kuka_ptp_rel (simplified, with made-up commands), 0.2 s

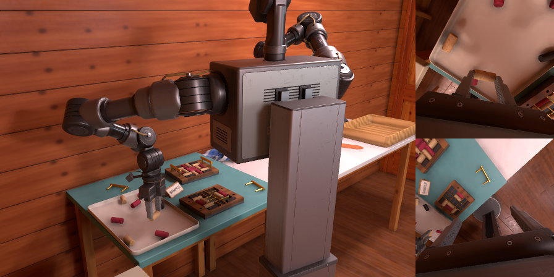R joints 120 26 -113 137 -65 12 -146, 380 -180 352, 0 0 -100, -27 -96 0, 110. L joints 75 51 -120 127 -60 -32 20, 313 325 87, 0 0 -100, 66 -76 0, 47. Torso joints 915. Base. Camera -851 641 766, 86 -40 -32, -43 -91 -1

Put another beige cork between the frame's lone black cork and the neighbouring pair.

R: PTP_REL {A1 0.14, A2 -0.06, A3 0.11, A4 0.21, A5 0.02, A6 0.06, A7 0.29}
L: PTP_REL {A1 0.67, A2 -9.76, A3 0.50, A4 -0.62, A5 -3.04, A6 0.58, A7 5.93}
L: GRIP(37.2)
